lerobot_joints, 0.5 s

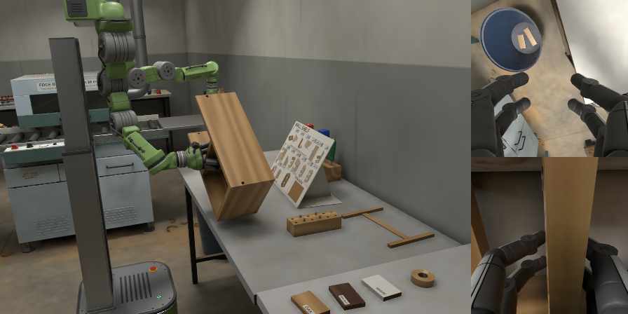R joints 72 -35 48 65 118 -89 54, 418 -447 245, 100 4 -2, 2 -77 -63, 8, tips 18 -9 145, 18 16 147, -18 16 146, -18 -9 145. L joints 23 28 58 8 37 -116 84, 590 414 244, -3 2 -100, -37 -93 -1, 51, tips 19 33 146, 18 -33 146, -18 -33 147, -18 33 147. Torso joints 814. Base. Camera 48 -1810 640, 28 92 -28, 95 -30 -4
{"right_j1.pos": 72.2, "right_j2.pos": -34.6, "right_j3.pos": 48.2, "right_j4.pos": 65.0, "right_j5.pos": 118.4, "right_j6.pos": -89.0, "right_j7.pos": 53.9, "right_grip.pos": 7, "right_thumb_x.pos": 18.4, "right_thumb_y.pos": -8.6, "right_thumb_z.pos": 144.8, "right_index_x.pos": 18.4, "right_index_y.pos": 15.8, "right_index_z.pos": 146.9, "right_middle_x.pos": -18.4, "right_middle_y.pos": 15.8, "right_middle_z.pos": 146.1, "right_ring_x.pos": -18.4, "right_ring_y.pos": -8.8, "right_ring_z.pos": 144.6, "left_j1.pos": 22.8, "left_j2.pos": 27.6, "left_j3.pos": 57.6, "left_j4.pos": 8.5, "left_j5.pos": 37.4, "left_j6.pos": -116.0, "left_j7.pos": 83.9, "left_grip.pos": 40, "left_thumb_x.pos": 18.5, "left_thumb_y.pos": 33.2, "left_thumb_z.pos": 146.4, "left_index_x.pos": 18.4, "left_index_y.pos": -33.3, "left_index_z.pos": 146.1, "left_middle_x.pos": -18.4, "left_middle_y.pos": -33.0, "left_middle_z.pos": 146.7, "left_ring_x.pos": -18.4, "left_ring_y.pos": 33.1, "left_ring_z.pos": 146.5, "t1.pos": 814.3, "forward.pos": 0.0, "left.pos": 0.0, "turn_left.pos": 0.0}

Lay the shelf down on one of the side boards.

{"right_j1.pos": 72.3, "right_j2.pos": -28.8, "right_j3.pos": 40.1, "right_j4.pos": 62.0, "right_j5.pos": 121.0, "right_j6.pos": -89.5, "right_j7.pos": 28.1, "right_grip.pos": 0, "right_thumb_x.pos": 18.6, "right_thumb_y.pos": 25.4, "right_thumb_z.pos": 120.1, "right_index_x.pos": 18.4, "right_index_y.pos": -37.9, "right_index_z.pos": 104.0, "right_middle_x.pos": -18.4, "right_middle_y.pos": -35.9, "right_middle_z.pos": 105.6, "right_ring_x.pos": -18.4, "right_ring_y.pos": 35.5, "right_ring_z.pos": 106.3, "left_j1.pos": 23.0, "left_j2.pos": 27.3, "left_j3.pos": 57.7, "left_j4.pos": 8.6, "left_j5.pos": 37.4, "left_j6.pos": -115.9, "left_j7.pos": 83.7, "left_grip.pos": 40, "left_thumb_x.pos": 18.5, "left_thumb_y.pos": 33.2, "left_thumb_z.pos": 146.4, "left_index_x.pos": 18.4, "left_index_y.pos": -33.3, "left_index_z.pos": 146.2, "left_middle_x.pos": -18.4, "left_middle_y.pos": -33.5, "left_middle_z.pos": 147.0, "left_ring_x.pos": -18.4, "left_ring_y.pos": 33.0, "left_ring_z.pos": 146.6, "t1.pos": 815.2, "forward.pos": -0.2, "left.pos": 0.1, "turn_left.pos": 0.0}
